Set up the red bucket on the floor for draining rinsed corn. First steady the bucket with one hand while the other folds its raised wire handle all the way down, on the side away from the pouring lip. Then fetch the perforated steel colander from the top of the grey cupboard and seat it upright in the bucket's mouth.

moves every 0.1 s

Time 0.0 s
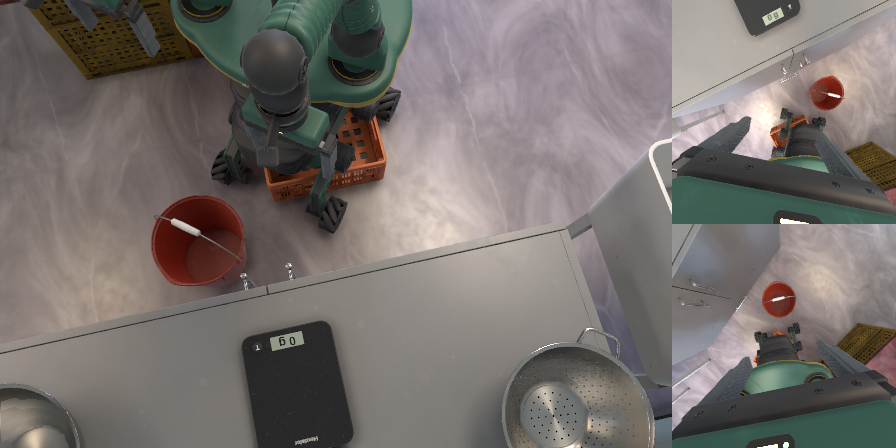C574 R405702391500600500410500543110e414674457 L478706338500600500410500543110e498677402

R500499501500500500460 L500499501500500500460
R499502500500499500460 L498501501500501500460
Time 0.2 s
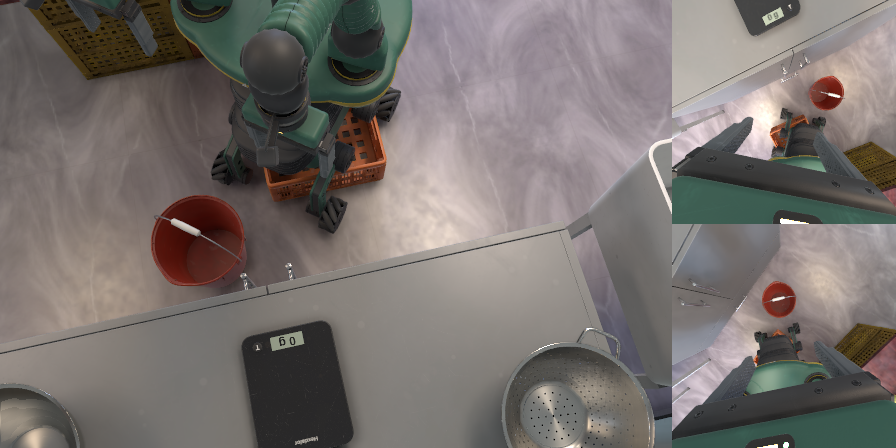C574 R405702391500600500410500543093e414674457 L478706338500600500410500543096e498677402

R496507497499498500460 L496506500500502500460
R491516491499497499470 L491513499499505500467
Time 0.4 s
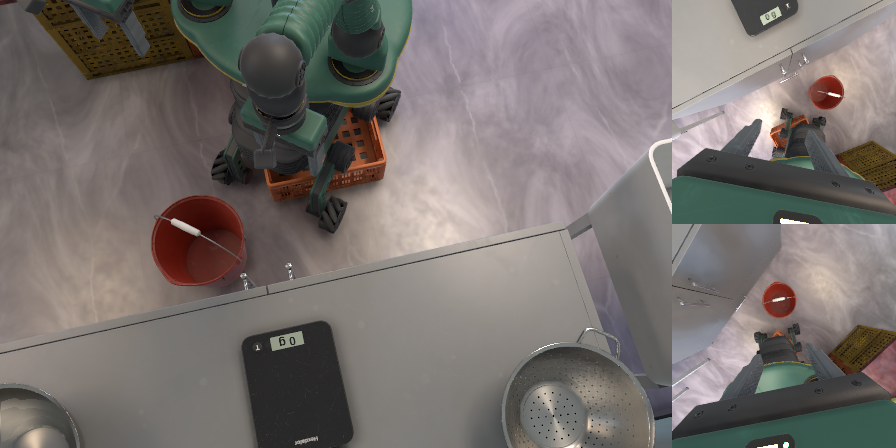C574 R405703390500600500409500542072e414674457 L477708338500600500410500544075e497677403

R487526485499495498500 L486522499499508499500
R483535480498494498500 L480530498499511499500
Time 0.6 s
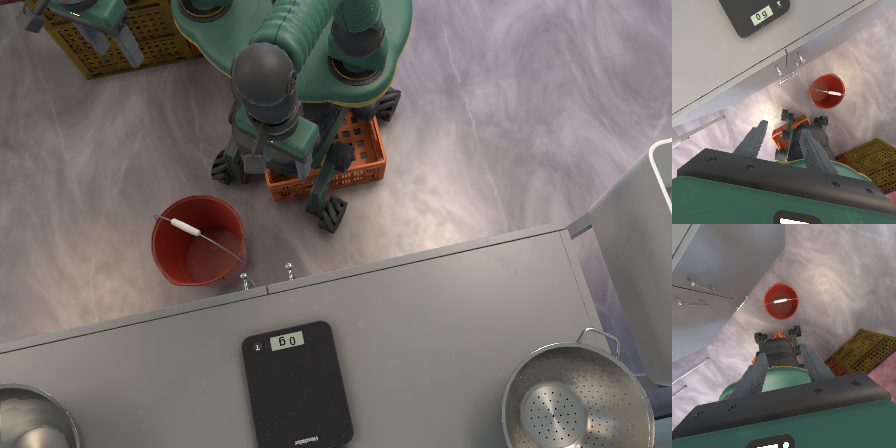C574 R401711386502600499407502537056e414674456 L473714337501600500414501551056e497677405

R481541478497493498500 L476537496498514499500
R480545479497492498500 L475540497498515499500
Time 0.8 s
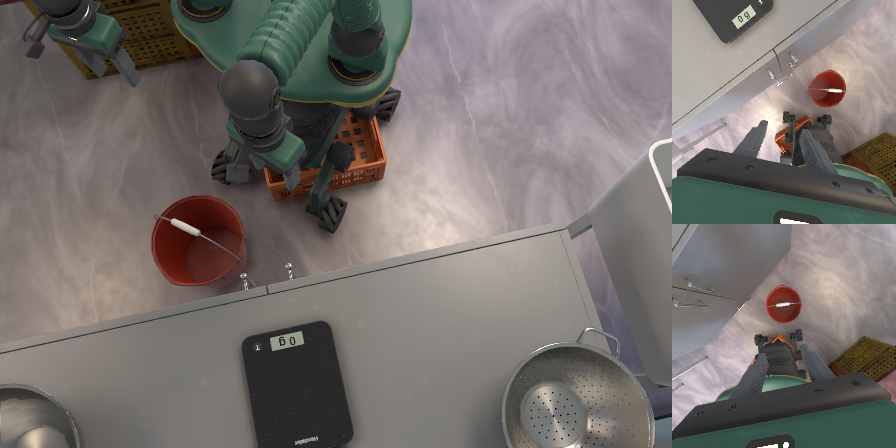C574 R397720381503600498406504533056e413674456 L468722336502600498420502559056e497676406

R480548481498493499500 L473540498498515499500
R481549482498493499500 L473540499498514500500
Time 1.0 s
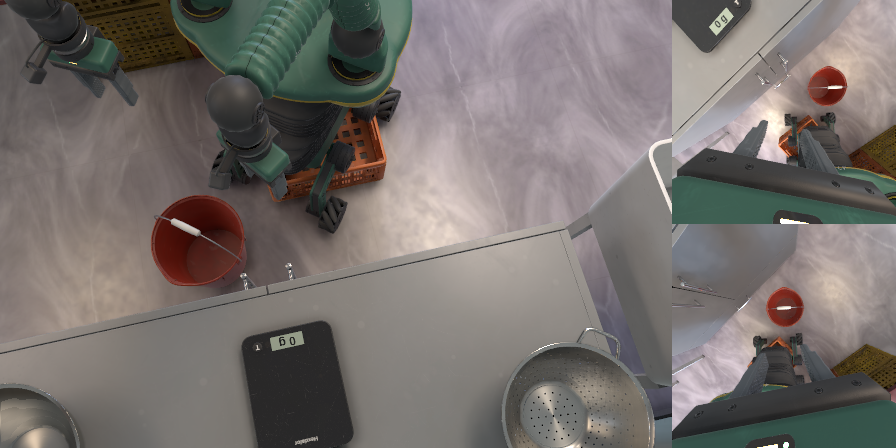C574 R393730377505600497404505528056e412674454 L462731336502600497426503568056e496676406

R482550483497494499500 L473540499498515500500
R482550485497494499500 L473540500498515500500
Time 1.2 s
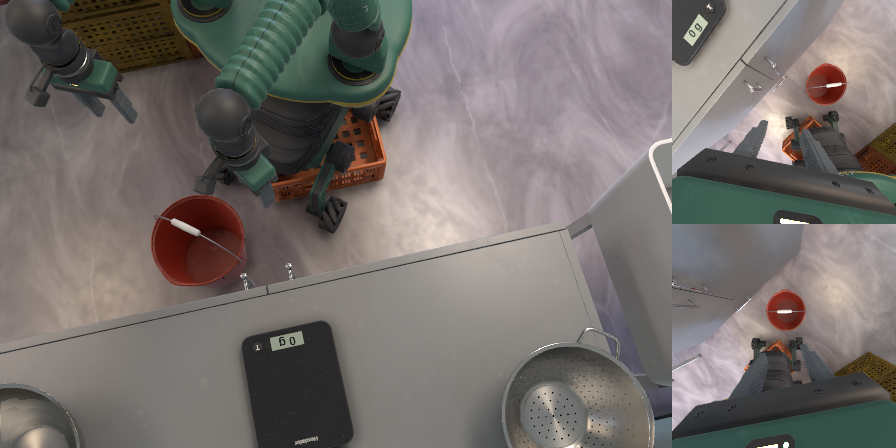C574 R389741373506600496403507523056e410675451 L457740335502600496434504575056e495676406

R483551486497495499500 L472540501498515500500
R483551487498495499500 L472540502498514500500
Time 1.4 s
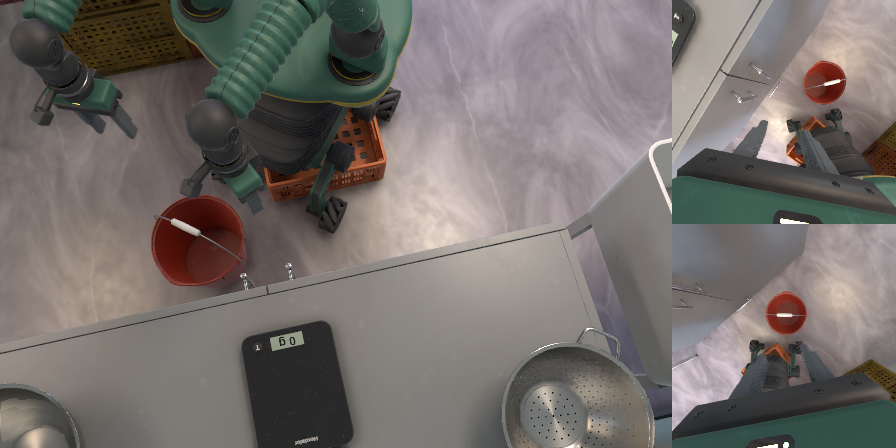C574 R386752370507600495402508519056e408676448 L451749335502600495443505582056e493677405

R484551488498495499500 L472540502497514500500
R484551488498495500500 L471541503497515500500
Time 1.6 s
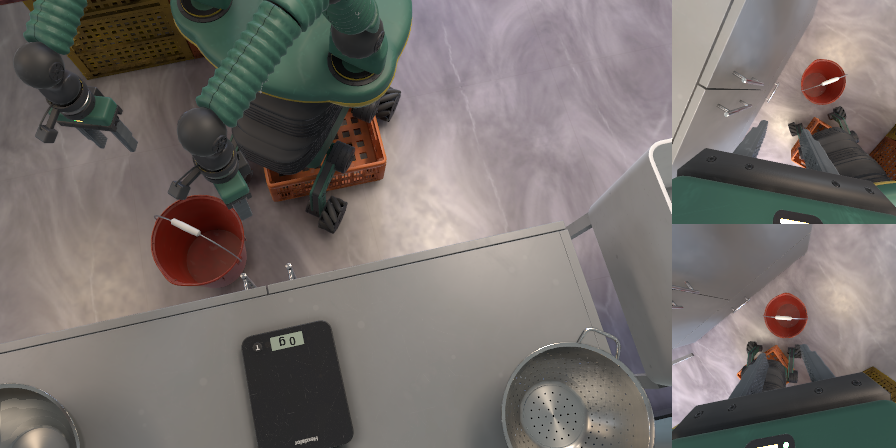C574 R382763368508599494402509516056e406678444 L445758336502600493451507587056e491678403

R484552489497495500500 L470543504498516500500
R484552489497495499500 L470543505498516499500
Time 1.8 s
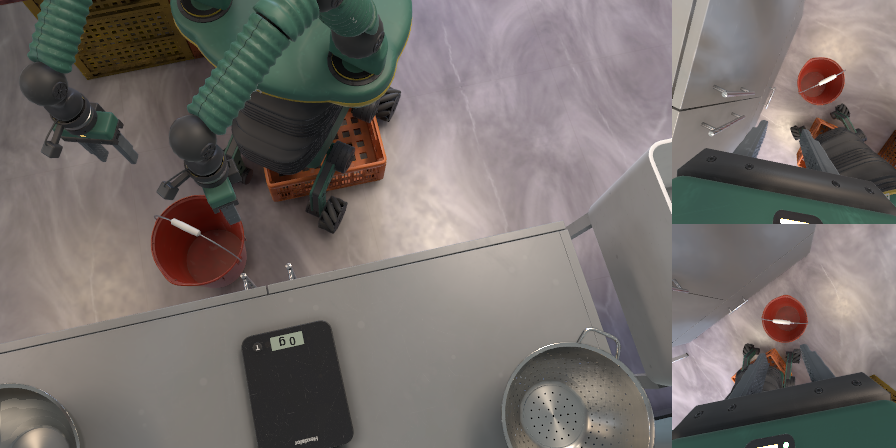C574 R379774366509599493401510512056e403680439 L439767337501600492462508592056e488680401

R485553490498496499500 L470541506498515500500
R485553491498496500500 L471539507498514500500
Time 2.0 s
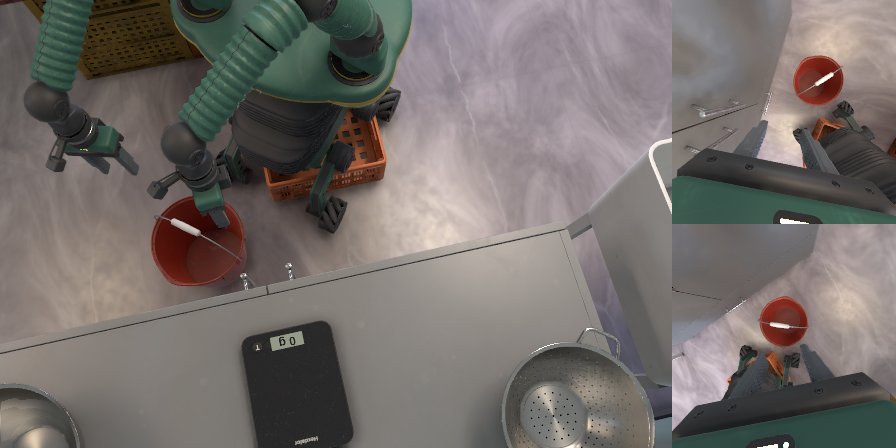C574 R375786363510599493401511509056e399684434 L432776338501600490472510596056e485682398

R486553491498496500500 L472539508498514500500
R486552492498496500500 L472539509498514500500
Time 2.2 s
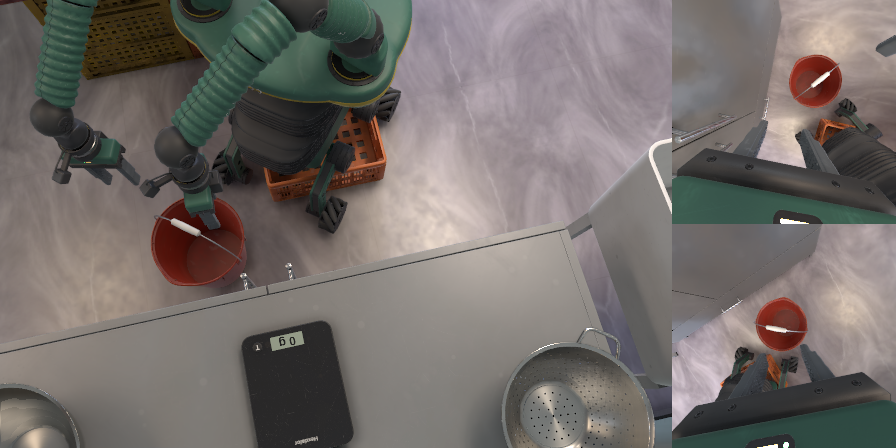C574 R373794362511599492401511506056e396688429 L428783339501599489480511597056e481684395

R486553492498496500500 L472539509498514500500
R486553492498496500500 L472539510498514501500
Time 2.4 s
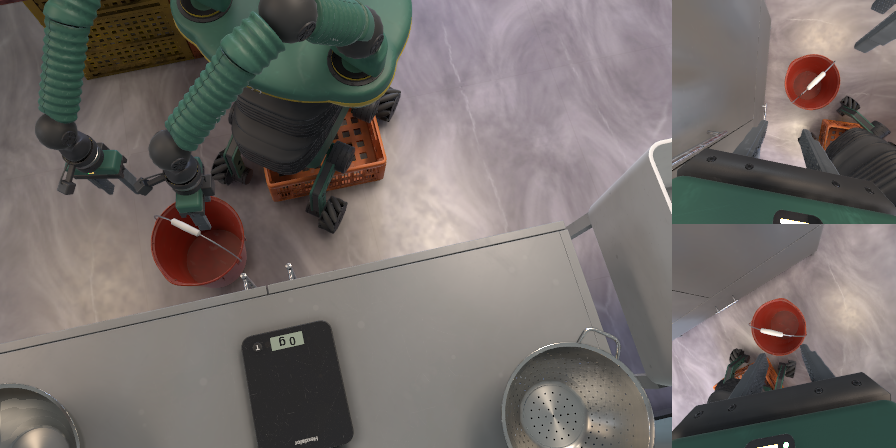C574 R370806360511599492401512503056e391693424 L422791341500599488490512599056e476687393

R486553492498496499500 L472538511498514501500
R486553492498497499500 L472538511497514500500
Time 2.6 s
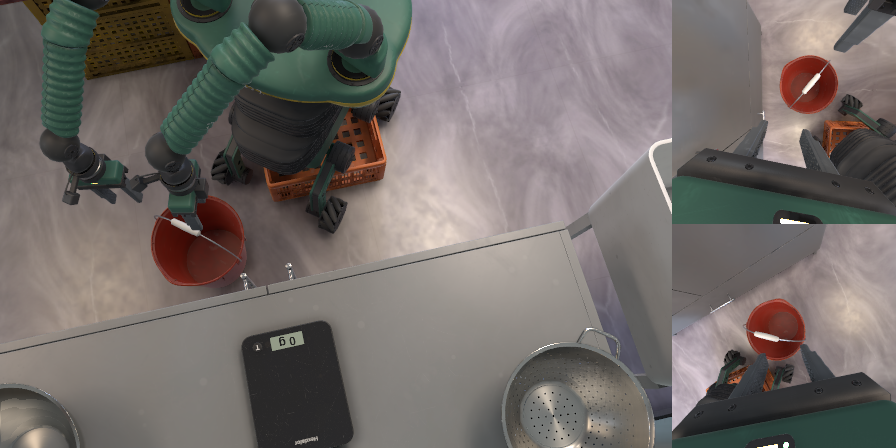C574 R366820358513599491401513500056e386700419 L414802344498599487503513599056e472691391

R486553493498497500500 L472538512497514500500
R487553493498497500500 L472538513498514501500
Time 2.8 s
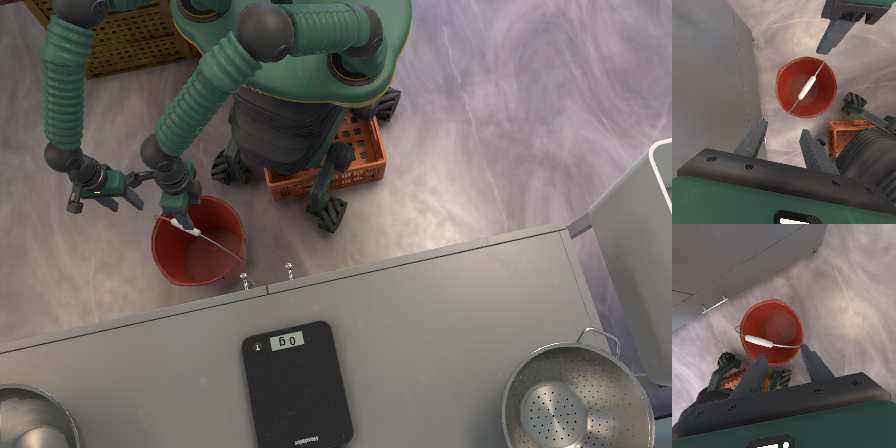C574 R364829357513599491401513498056e382708415 L410808346497599485510515598056e466695389

R487553493498496500500 L473538514498514501500
R487554493498497500500 L473538515498514501500
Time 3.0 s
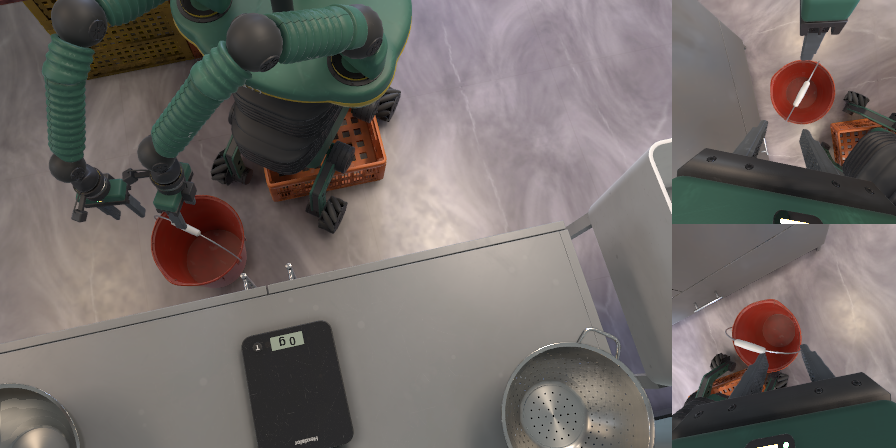C574 R361840356514599491401514495056e377717412 L404817348496599485520516597056e461700388

R487554494498497500500 L474538516498514500500
R488551495498497500500 L475535515498513501500
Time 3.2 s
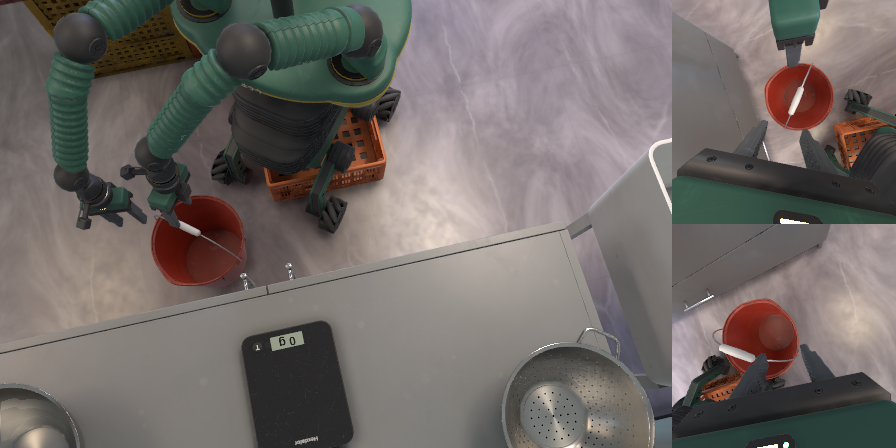C574 R358852355515598490401514493056e374727409 L398825352494599484530517594056e456706388

R489547495498497500500 L478531514498511501500
R491537495498498501500 L483524511499509501500
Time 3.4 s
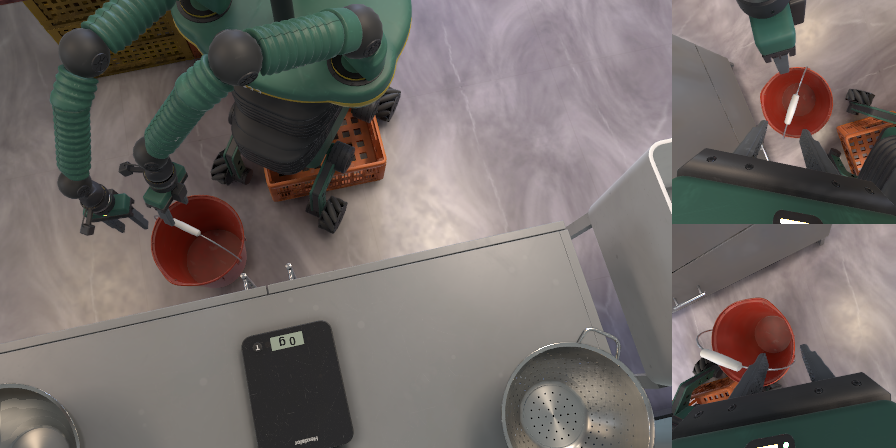C574 R356864354516598490402515490056e371737408 L392834355492598483539518590056e452711388

R494526496498499501500 L489516508499507501500
R496513498 L494508505
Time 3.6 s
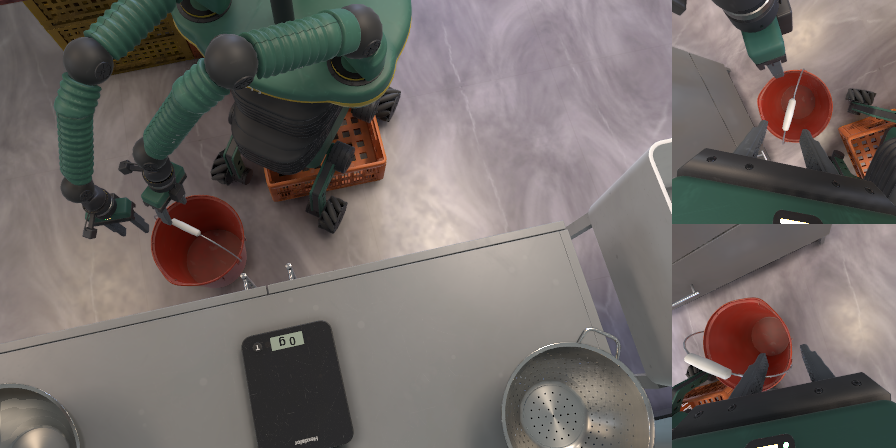C574 R354869353515598489402514489056e370744408 L390837357491598483543519588056e449715388

Le499505497
L500499501500500500500
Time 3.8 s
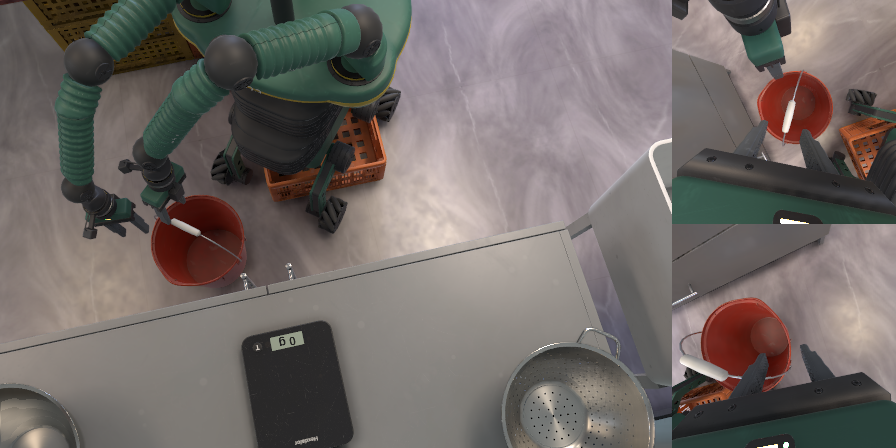C574 R354870353515598488402514489056e370745408 L390837357491598483543519588056e449715388

R501498500
hold
L501498500
hold
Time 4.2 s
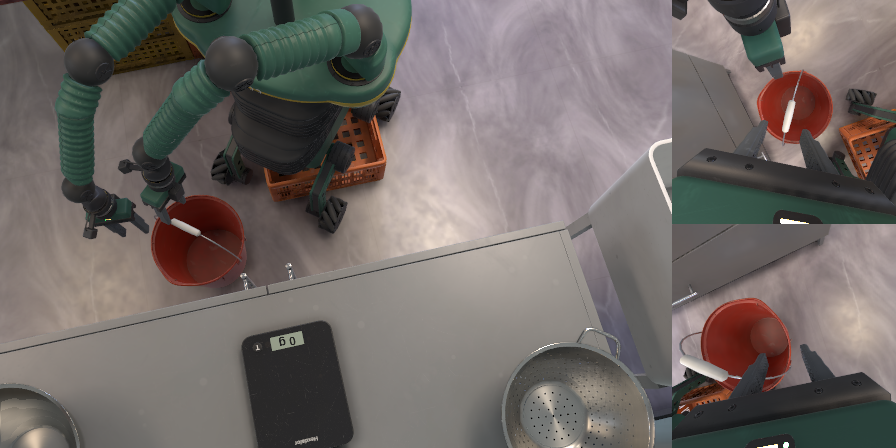C574 R354870353515598488402514489056e370745408 L390837357491598483543519588056e449716387

R501497500 L502497500
L502496500
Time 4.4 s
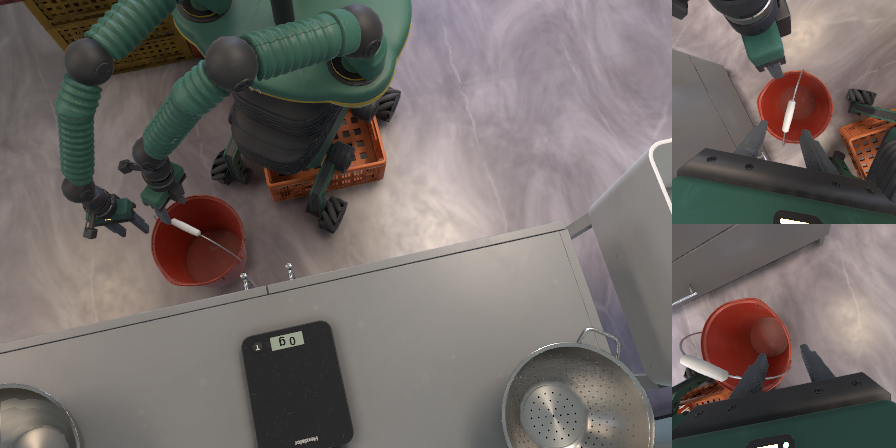C574 R354870353515598488402514489056e370745408 L390837357491598483543519588056e449715387

R501497500
hold
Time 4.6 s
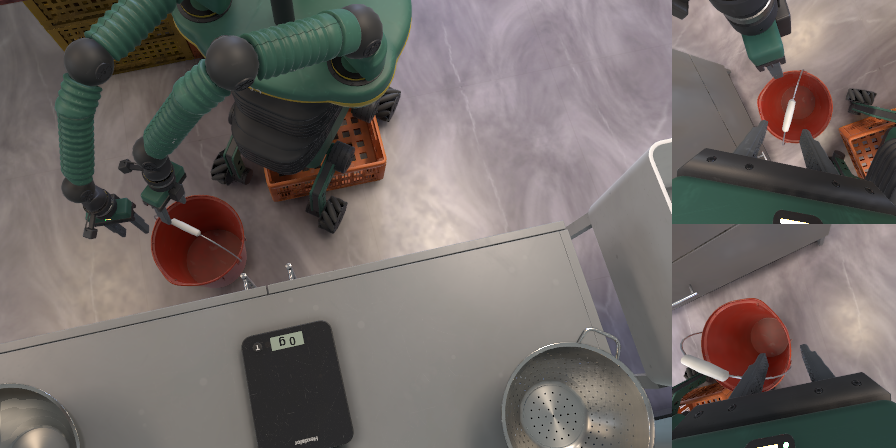C574 R354869353515598488402514489056e370745408 L390837357491598483543519588056e449715387

hold
L501499501
R501503501e502507498 L501503501e500506499
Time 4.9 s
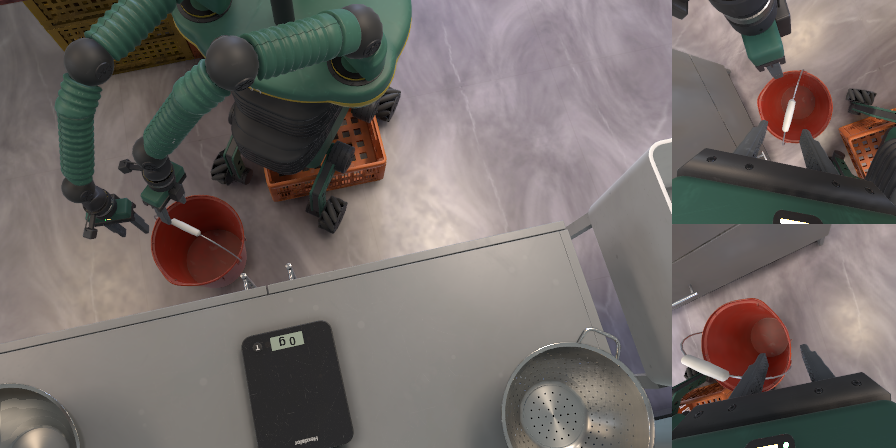C574 R354869353515598488402514489056e370745408 L390837357491598483543519588056e449715387

R501511501e502515498 L501511500e500514499
R501519500e501523499 L501519500e499522499
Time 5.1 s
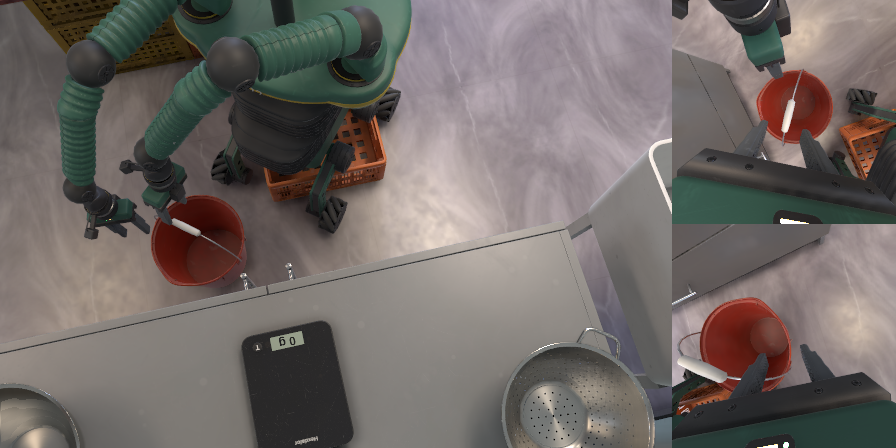C574 R354872353515598488402514489056e371747407 L390839357491598483543519588056e449717387

R500524500e500528500 L500525500e498526499
R500525500e500529500 L500526500e498527498
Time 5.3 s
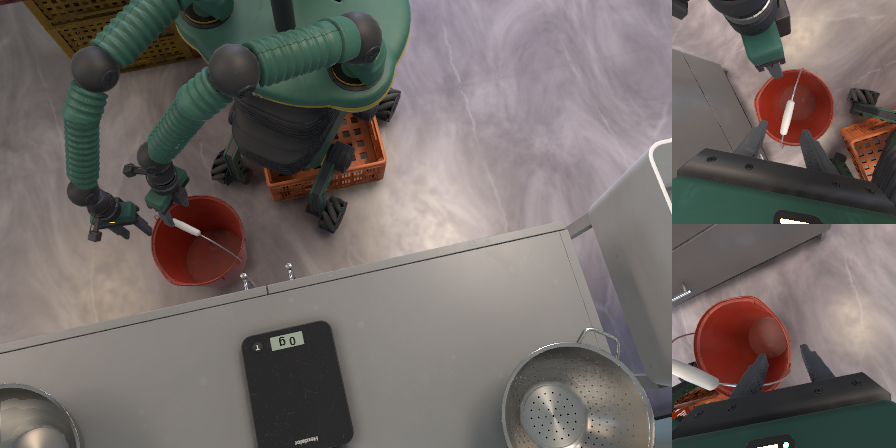C574 R354877353515598488402514489056e371753407 L390845357491598483543519588056e449723387

R501522500e500526500 L501522500e499524499
R501519500e500523500 L501519501e500522500
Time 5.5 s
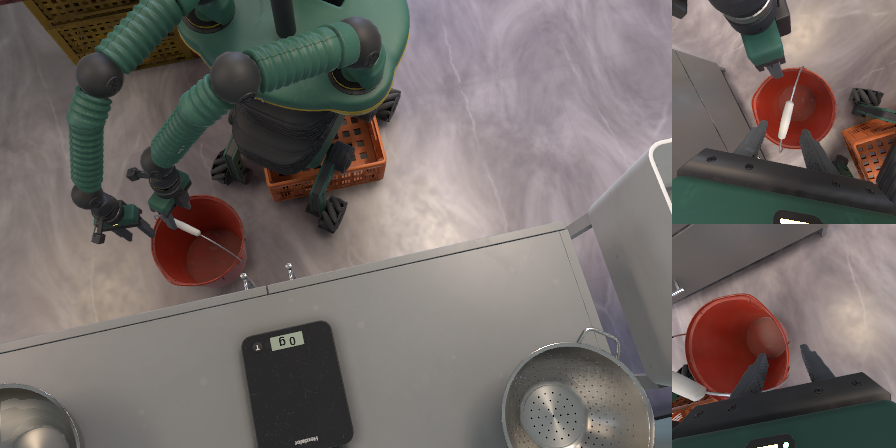C574 R354883353515598488402514489056e370758407 L390850357491598483543519588056e449728387

R500516501e500520500 L501516501e501520500
R500510501e500515500 L501511500e502516499
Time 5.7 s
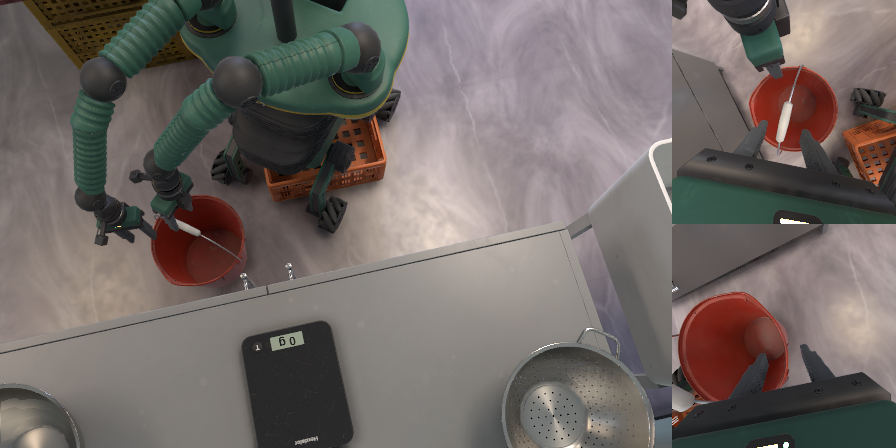C574 R354887353515598488402514489056e370762407 L390854357491598483543519588056e449732387

hold
R501498500
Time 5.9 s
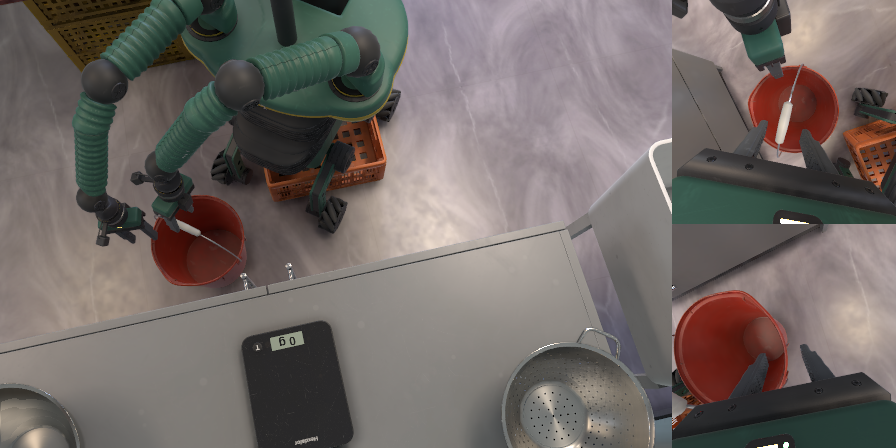C574 R354888353515598488402514489056e370763407 L390855357491598483543519588056e449734387

hold
hold
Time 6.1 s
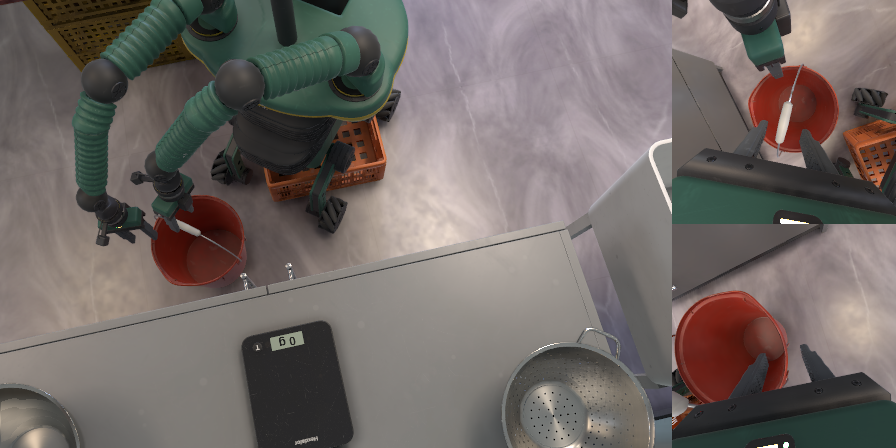C574 R354888353515598488402514489056e370763407 L390855357491598483543519588056e449733387

hold
R501504500500499500486 L500503500500500500490
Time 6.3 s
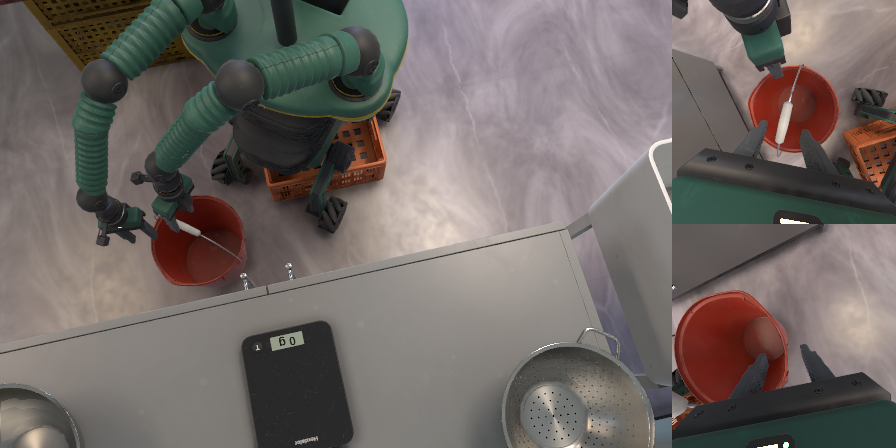C574 R354888353515598488402514489056e371763407 L390855357491598483543519588056e449733387

R502511499 L499509499
R504519497 L499517497
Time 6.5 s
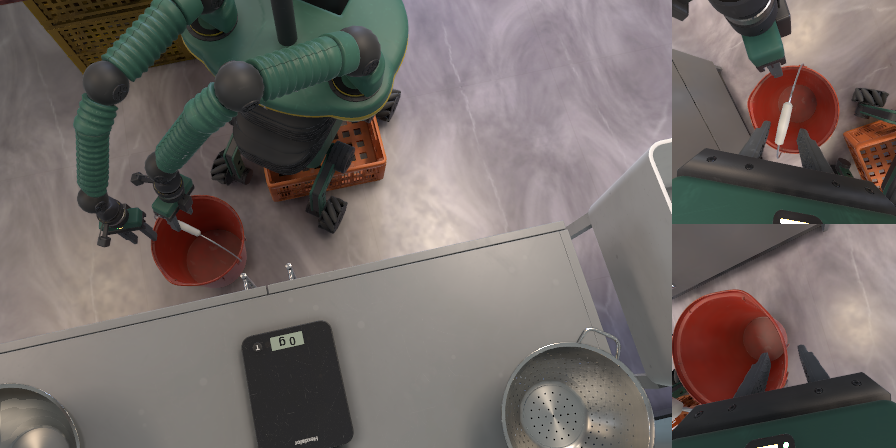C574 R354890353515598489402514489042e371766407 L390857357491598483543519588046e449735387

R504524496 L499521496
R505527496 L499524496
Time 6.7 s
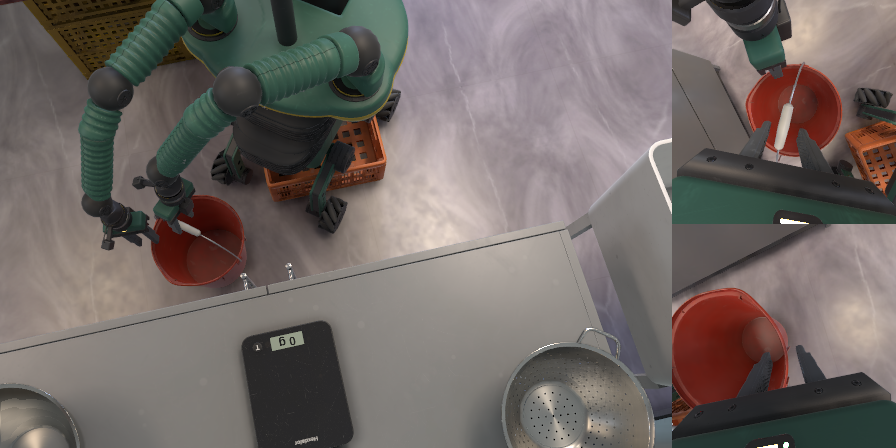C574 R355894352516598489402514489042e371771407 L390861356492598483543519588046e447739386

R505527496500499500500 L498523496
R504521497 L498518496
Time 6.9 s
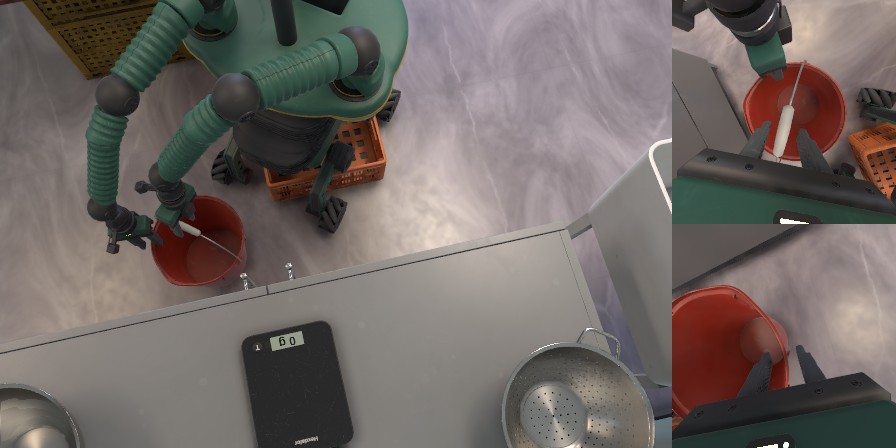C574 R356901351516598489402514488042e373778406 L389867355492598484543518588046e446743385

R503514498 L499512497
R501506499 L500505499
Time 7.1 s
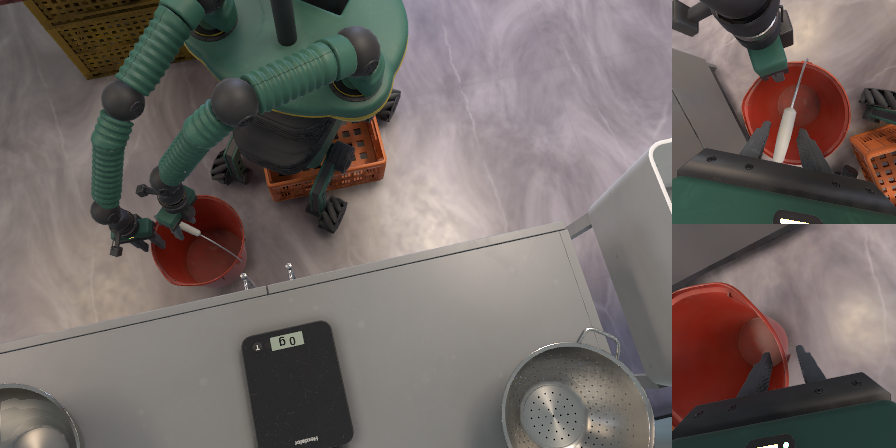C574 R357905350516598489402515488042e374783407 L389870354492598483543519588046e445746385

R501501500
hold
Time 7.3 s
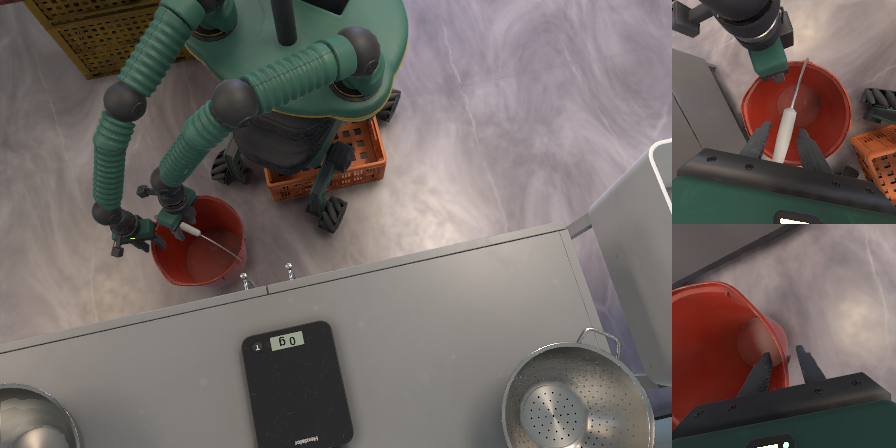C574 R357906350516598489402514488042e374784407 L389871354492598483543519588046e445746385

hold
hold
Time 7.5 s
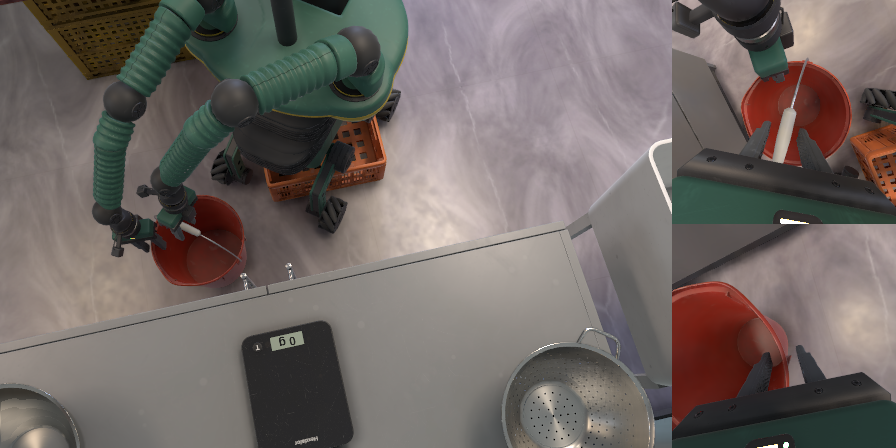C574 R357906350516598489402514488042e374784407 L389871354491598483543519588046e445746385

R500498500500500501460 L500499500500500501471
R500498500500500501460
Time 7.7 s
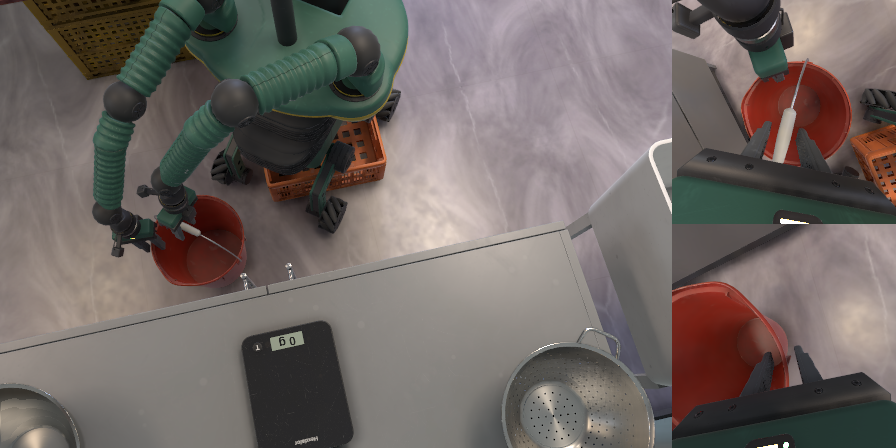C574 R357906350515598489402514488029e374784407 L388871354491598483543519588036e445746385

R501498501500500500463
hold
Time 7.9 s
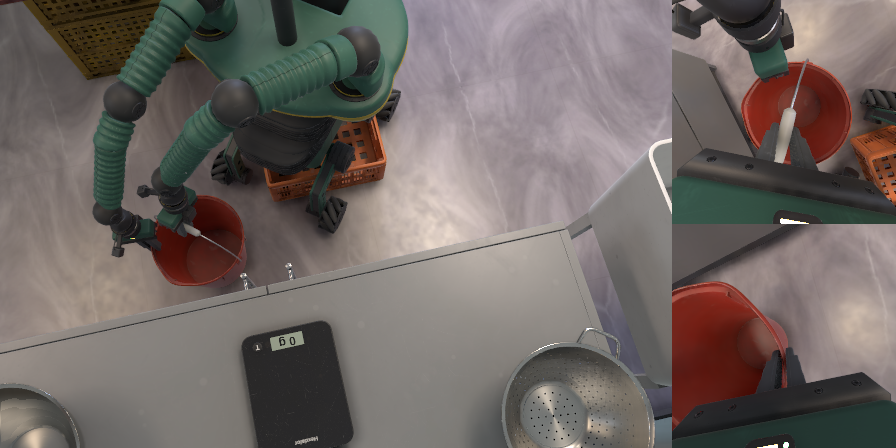C574 R357906350515598489402514488009e374783406 L388871354491598483543519588020e445746385

hold
hold
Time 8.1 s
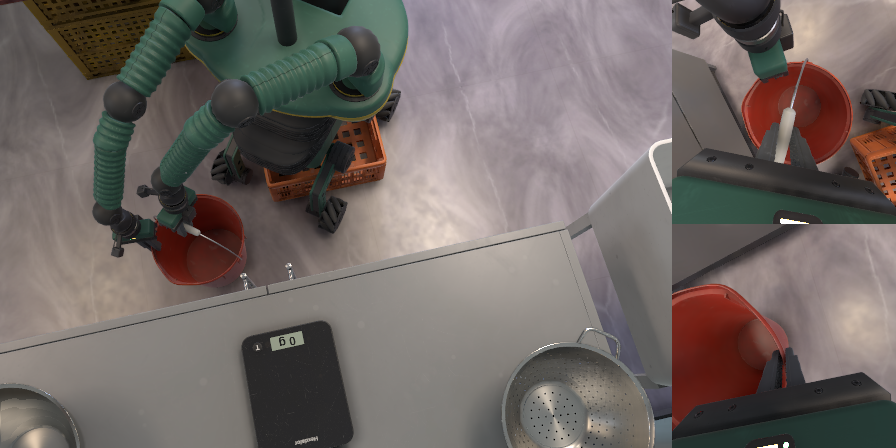C574 R357906350516598489402514489009e374783406 L388871354491598484543519588020e445746385

L502498500500500500495
hold
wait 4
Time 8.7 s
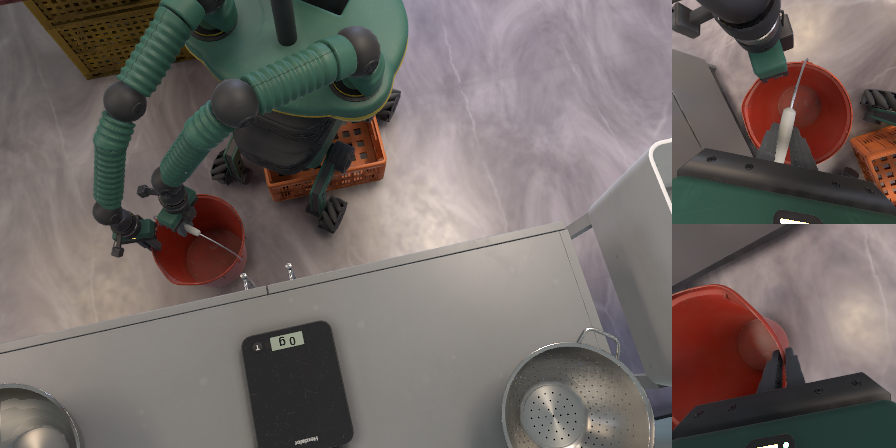C574 R357906350516598489402514489009e374783406 L388871354491598484543519588020e445746385

Le504504493
Le509505486
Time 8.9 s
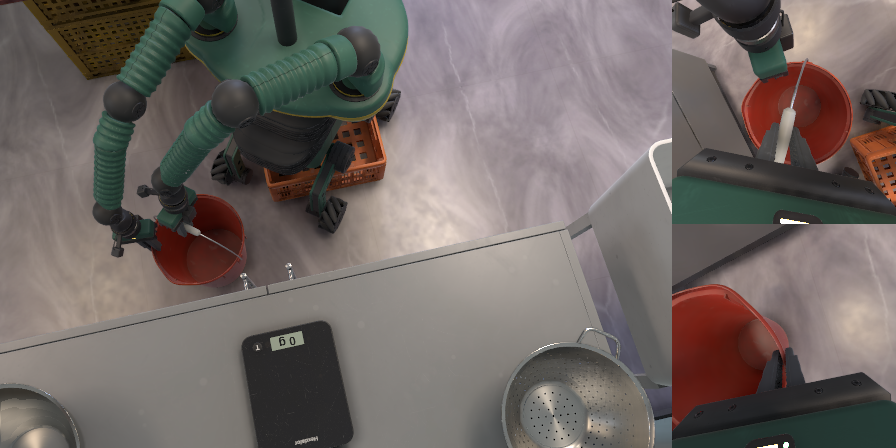C574 R357906350516598489402514489009e374783406 L388871354491598483543519588020e445747384

Le512508481
Le513509480
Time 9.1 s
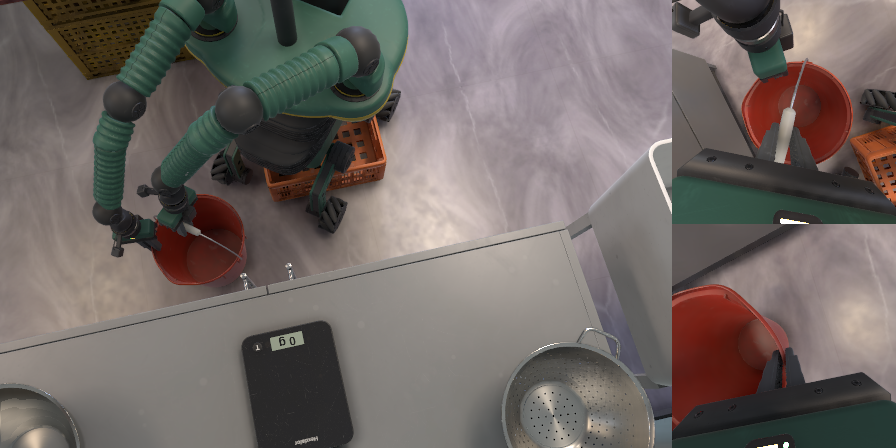C574 R357906350516598489402514489009e374783406 L388871354491598483543519588020e448748381

Le514512479
L501498500500500500500e515514479
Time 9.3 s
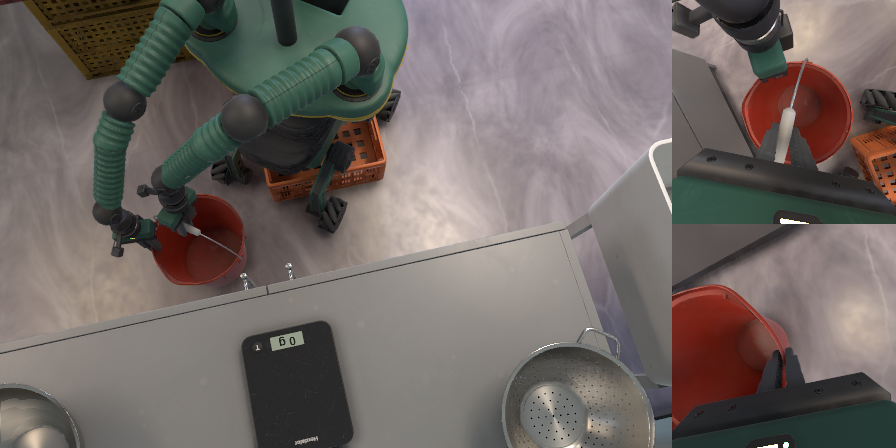C574 R357906350516598489402515489009e374783406 L388871354491598483543519588020e450749377

L503498502e511510485
L505498505e505502494
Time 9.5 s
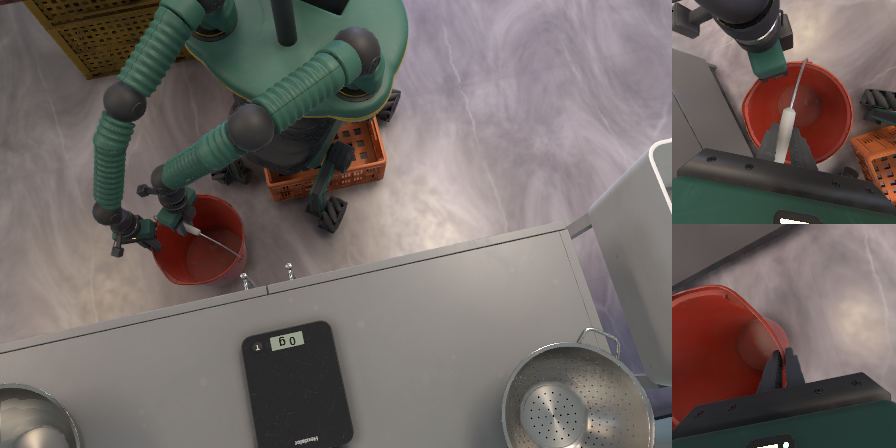C574 R357906350516598489402515489009e374783406 L388871355491598483543519588020e453751373

L509499513499500500500e500494502
L512501520e497490507
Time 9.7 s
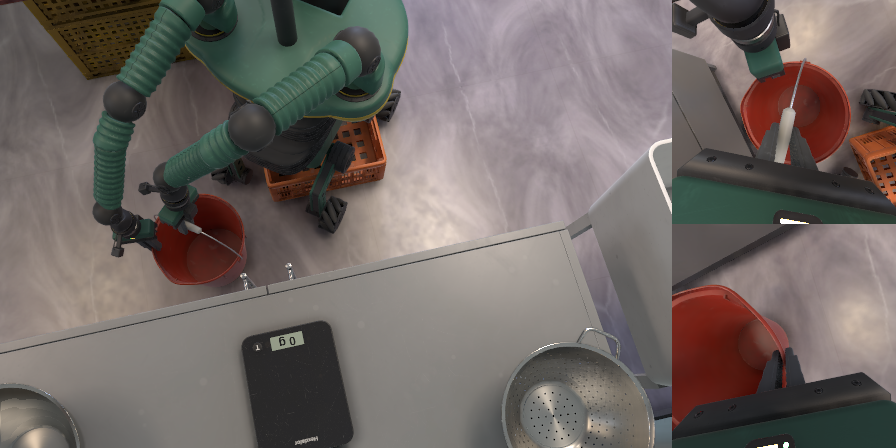C574 R357906350516598489402515489008e374783406 L389871357490598482543520588020e453750374

L515504524499500499500e494490510
L515507526
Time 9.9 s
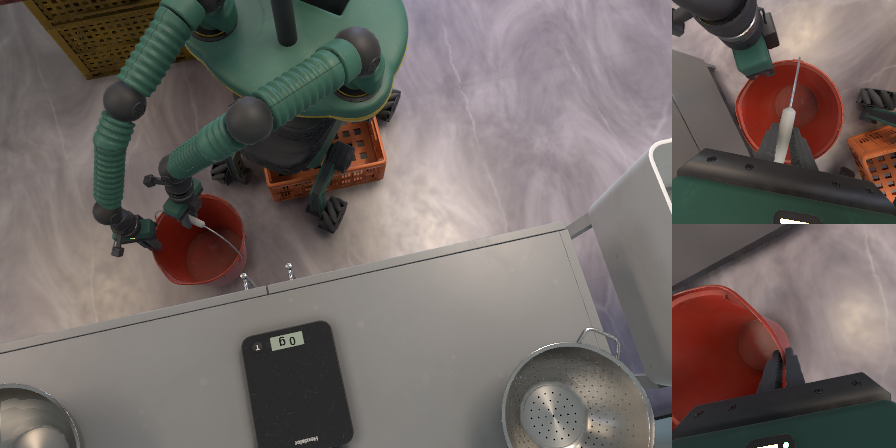C574 R357906350516598489402515489008e374783406 L392871361490598481543522588021e452747376

R499499500 L515510526500500499500
L515512525499500500500
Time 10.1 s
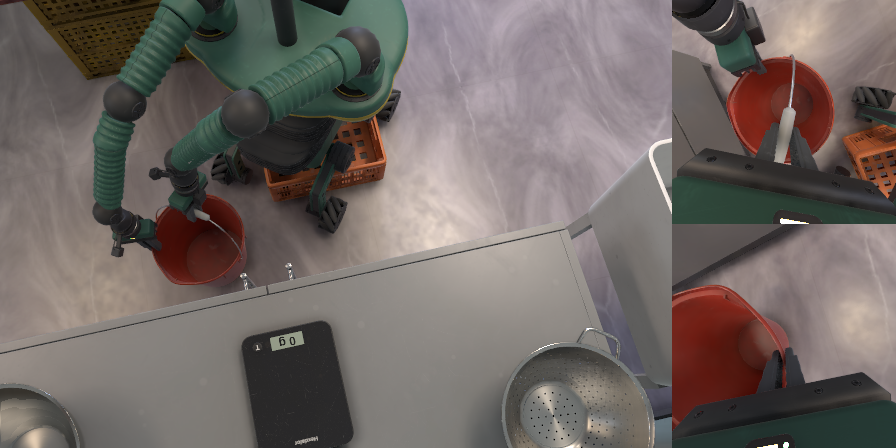C574 R357906350516598489402515489008e374784406 L394873367490598481543522588021e450745379

L515515523
L515517522499499499500e489505511
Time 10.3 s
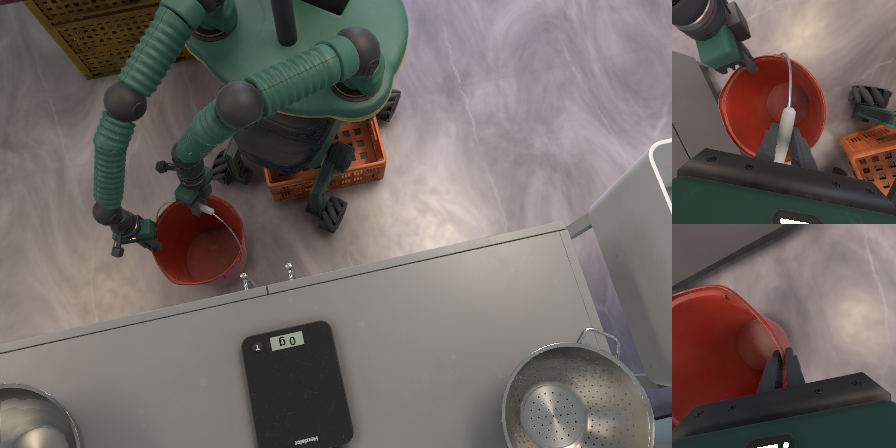C574 R357906350516598489402515489008e374784406 L396876372489597479543524587021e447744383

L514519521e492512504
L513520519499500500500e494515500
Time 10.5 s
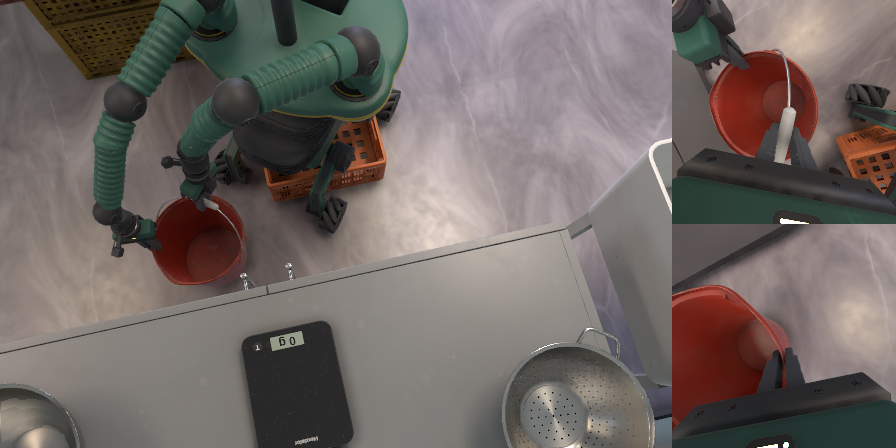C574 R357906350516598489402515490008e374784406 L399880376489597478542524587021e445746385

L512521517e496516498
L510521515500500500500e497521495
